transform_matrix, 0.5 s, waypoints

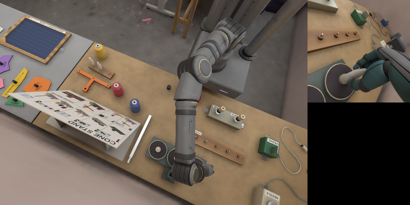R 553 114 80, 0 0 -100, -33 95 0, 22, tips 12 22 104, 18 57 106, 4 57 105. Base. Camera 620 -101 761, -35 -10 -93, -40 91 5
matrix: -0.945 -0.327 -0.001 0.553 -0.327 0.945 0.002 0.114 0.001 0.002 -1.000 0.080; gripper: 0.022; thumb: 0.012 0.022 0.104; index: 0.018 0.057 0.106; middle: 0.004 0.057 0.105
base: 0.000 0.000 0.000

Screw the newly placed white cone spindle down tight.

matrix: -0.967 -0.255 -0.001 0.553 -0.255 0.967 0.001 0.114 0.001 0.001 -1.000 0.081; gripper: 0.000; thumb: 0.013 0.030 0.103; index: 0.018 0.049 0.104; middle: 0.004 0.051 0.104
